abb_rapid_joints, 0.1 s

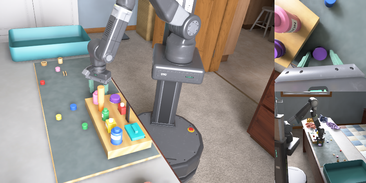R joints 51 57 100 0 23 -31, 283 -377 737, 0 0 -100, -34 -94 0, 65. Torso joints 456. Base. Camera 1246 -162 1400, -83 -3 -55, -8 99 8
MoveAbsJ [50.8,57.1,99.6,0.0,23.0,-31.1], vmax, fine, tool0;
g_MoveTo 65.0;
Set_torso [456.5];
Set_base [0.0,0.0,0.0];

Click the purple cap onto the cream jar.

MoveAbsJ [50.8,57.4,99.6,0.0,22.7,-31.1], vmax, fine, tool0;
Set_base [-0.1,0.0,0.0];
